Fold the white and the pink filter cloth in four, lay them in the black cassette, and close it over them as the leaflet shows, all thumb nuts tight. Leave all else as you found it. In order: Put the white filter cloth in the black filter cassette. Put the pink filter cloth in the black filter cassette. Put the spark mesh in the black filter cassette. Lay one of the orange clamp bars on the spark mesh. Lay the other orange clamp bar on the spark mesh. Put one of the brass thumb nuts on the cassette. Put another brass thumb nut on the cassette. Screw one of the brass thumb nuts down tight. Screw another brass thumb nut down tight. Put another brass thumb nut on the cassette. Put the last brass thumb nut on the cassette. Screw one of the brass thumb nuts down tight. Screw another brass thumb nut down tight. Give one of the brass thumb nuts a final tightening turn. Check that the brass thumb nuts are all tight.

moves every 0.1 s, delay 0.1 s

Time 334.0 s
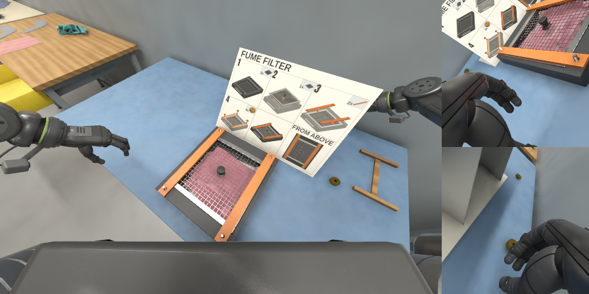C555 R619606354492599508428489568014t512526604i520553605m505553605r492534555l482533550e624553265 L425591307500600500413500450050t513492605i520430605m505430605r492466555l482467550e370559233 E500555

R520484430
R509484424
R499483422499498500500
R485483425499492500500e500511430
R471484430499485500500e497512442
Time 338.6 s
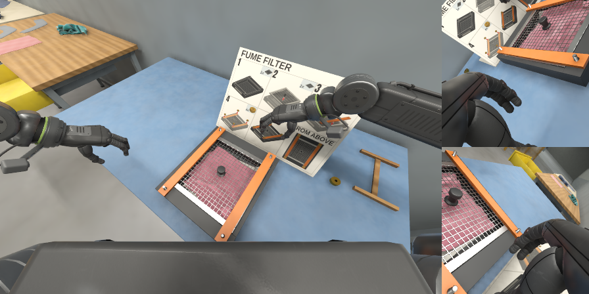C555 R543591325490599505407489536050t512508604i520570605m505570605r492534555l482533550e624553266 L425591307500600500413500450050t513492605i520430605m505430605r492466555l482467550e370559233 E500555

R573499458499497499500
R574500461
R575502464e499504432 Le501500501
R576503467
R576505471
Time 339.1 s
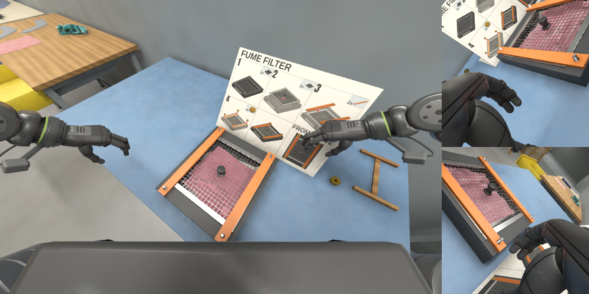C555 R571591310490599504406489534050t512508604i520570605m505570605r492534555l482533550e629553236 L425591308500600500413500450050t513492605i520430605m505430605r492466555l482467550e370559233 E500555

R576506477499501500500
R573508492499507499500
R571510508498515498500
R568512526498523497500
R565513539498528496500
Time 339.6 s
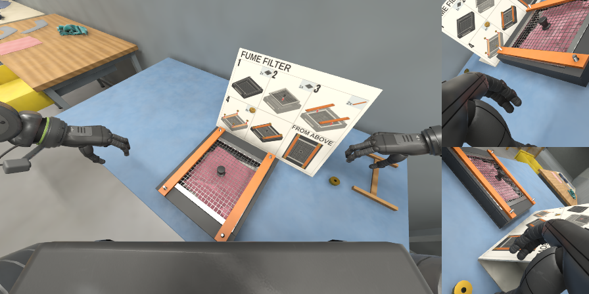C555 R600593304490599504409489539050t512508604i520570605m505570605r492534555l482533550e627555222 L425592308500600500413500450050t513492605i520430605m505430605r492466555l482467550e370560233 E500555

R560514549498530496500
R554515554498530496500
R543516562498527496500
R531517568498523496500
R520518574498520496500
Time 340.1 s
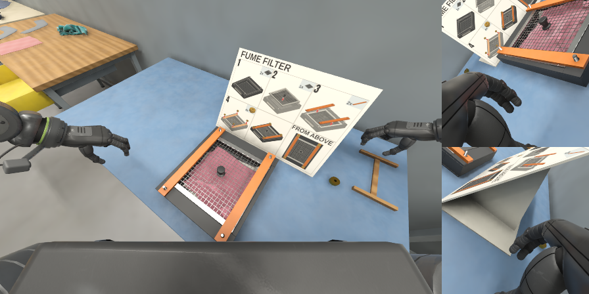C555 R624600324495600503431495572050t512508604i520570605m505570605r492534555l482533550e629554239 L425592308500600500413500450050t513492605i520430605m505430605r492466555l482467550e370560233 E500555

R512518577498519496500
R501517574498516496500
R491516568499514497500
R479514559500510498500e484503553
R469512552501508498500e484500546
